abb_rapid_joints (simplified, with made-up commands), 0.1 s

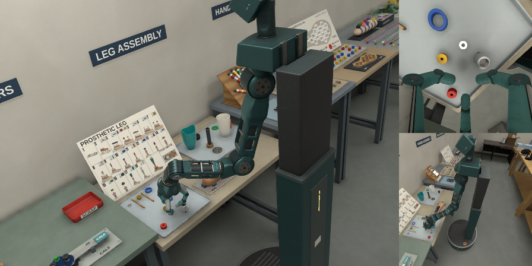R joints -57 9 96 -31 -80 -132, 342 299 55, 0 -2 -100, -99 -12 0, 42, tips 0 -29 137, 25 15 137, -25 15 137. Torso joints 685. Base. Camera -703 992 1119, 65 -57 -50, -71 -69 -14
MoveAbsJ [-57.1,9.3,96.5,-30.8,-79.8,-131.8], v10, fine, tool0;
g_MoveTo 42.1;
Set_thumb [0.0,-29.3,136.6];
Set_index [25.5,14.7,136.8];
Set_middle [-25.4,14.7,136.7];
Set_torso [684.9];
Set_base [0.0,0.0,0.0];

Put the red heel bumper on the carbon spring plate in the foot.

MoveAbsJ [-60.4,13.4,88.8,-28.9,-74.0,-133.1], v400, fine, tool0;
g_MoveTo 42.4;
Set_thumb [0.0,-29.2,136.7];
Set_index [25.5,15.2,136.9];
Set_middle [-25.5,15.2,136.9];
Set_base [-0.2,0.0,0.0];
